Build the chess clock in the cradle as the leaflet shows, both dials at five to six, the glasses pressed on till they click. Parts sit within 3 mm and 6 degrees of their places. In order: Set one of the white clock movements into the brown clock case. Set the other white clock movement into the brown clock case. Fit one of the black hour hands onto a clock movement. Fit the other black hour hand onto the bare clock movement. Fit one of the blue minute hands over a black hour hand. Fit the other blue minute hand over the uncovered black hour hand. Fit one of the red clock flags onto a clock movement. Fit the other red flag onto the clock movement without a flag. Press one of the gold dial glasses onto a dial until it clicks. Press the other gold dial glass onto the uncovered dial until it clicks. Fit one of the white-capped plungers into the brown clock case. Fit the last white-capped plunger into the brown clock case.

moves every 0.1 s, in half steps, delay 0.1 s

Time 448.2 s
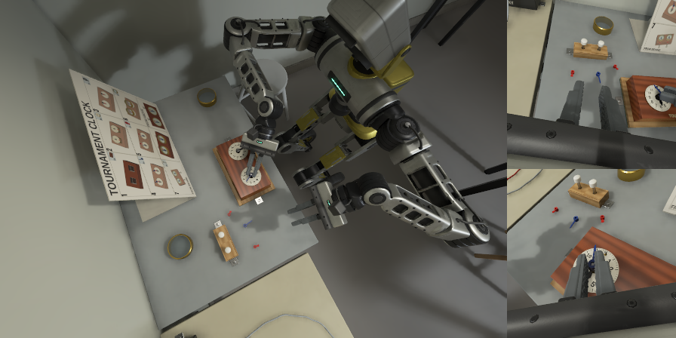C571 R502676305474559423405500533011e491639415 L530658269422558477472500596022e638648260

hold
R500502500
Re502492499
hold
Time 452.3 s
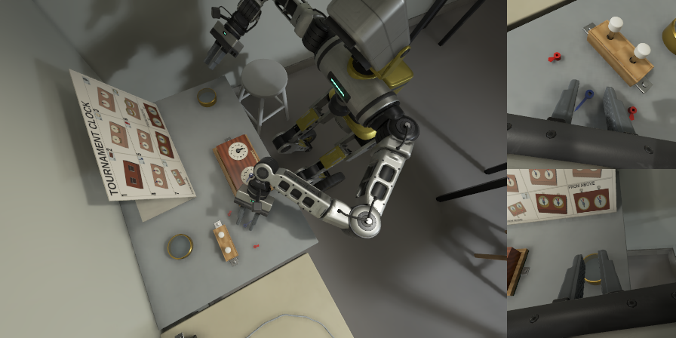C571 R464658402434557451440500580020e524648493 L497691266471570435409500541034e575655266

L499506498
L499504498
hold
hold
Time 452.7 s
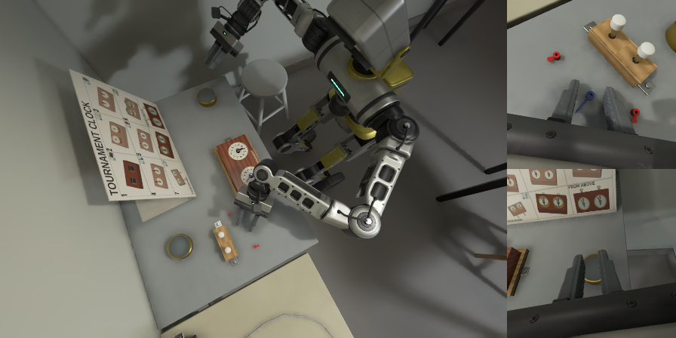C571 R464658401434557451440500580020e524648493 L497693266471570435409500541034e576656266

L500500500500500500473
hold
L500502500
hold
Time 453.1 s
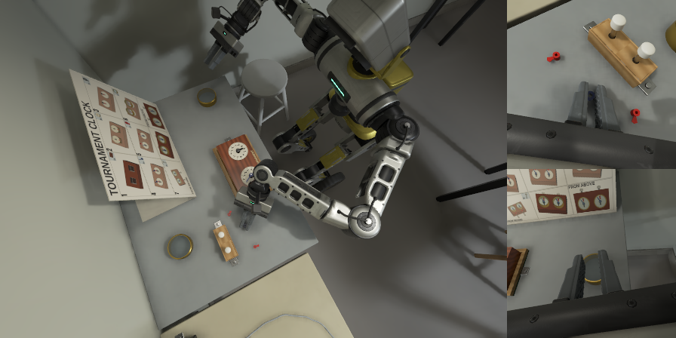C571 R464658402434557451440500580020e524648493 L497693266471570435409500541011e576656266

hold
L500502500500500500496
L500502500500500500504
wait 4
L498486501502506499500
L497468502502514499500
L494454506500528500500
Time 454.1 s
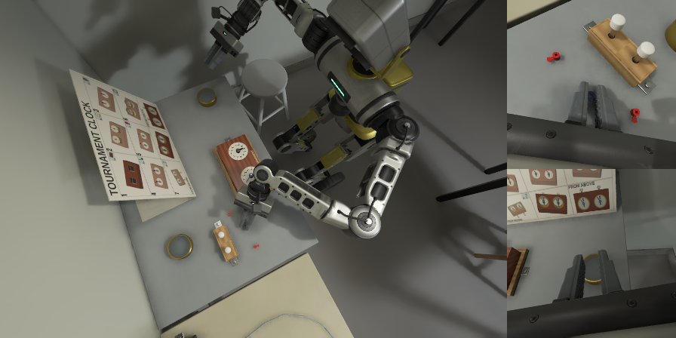C571 R464658401434557451440500580020e524648493 L497691266469571436410500544011e577654265

L493450511500542500500
L491448520500552500500
L490446525501558502500
L489452532501562502500
